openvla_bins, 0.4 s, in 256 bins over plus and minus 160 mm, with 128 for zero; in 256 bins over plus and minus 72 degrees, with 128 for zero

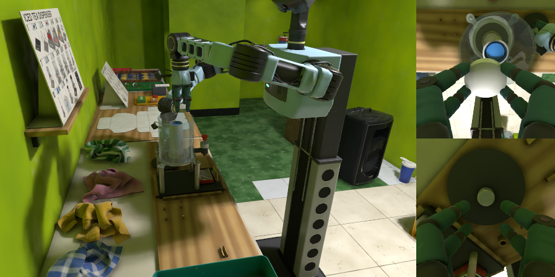R -175 64 1413, -2 92 40, 46 -34 82, 40, tips 19 -28 132, 19 28 131, -19 28 131, -19 -28 131. L -97 -118 1131, -1 92 40, -22 -39 89, 37, tips 20 26 129, 19 -27 130, -19 -28 131, -19 28 131. Base. Camera 1484, 2 -92 -40

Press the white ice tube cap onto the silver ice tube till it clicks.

128 128 128 128 128 128 91 128 128 128 128 128 128 128 128 128 128 128 128 121 139 138 128 128 128 51 128 128 128 128 128 128 128 128 128 128 128 128 128 128 128
